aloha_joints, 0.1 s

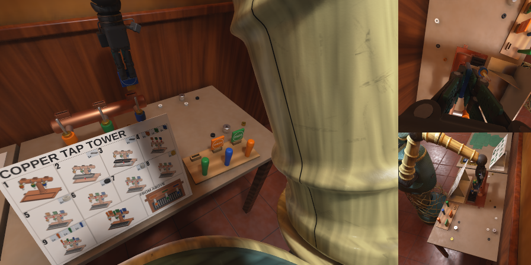R joints 154 -11 9 90 5 -63 -86, 762 -40 1043, 0 -1 -100, -99 -11 0, 9. Torso joints 469. Base. Camera 125 -32 1322, 66 -29 -69, -40 -92 0
[2.691, -0.184, 0.159, 1.568, 0.095, -1.100, -1.502, 0.08, 0.469, 0.000, 0.000, 0.000]

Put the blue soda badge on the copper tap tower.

[2.669, -0.175, 0.179, 1.545, 0.074, -1.097, -1.476, 0.00, 0.469, 0.000, 0.000, 0.000]
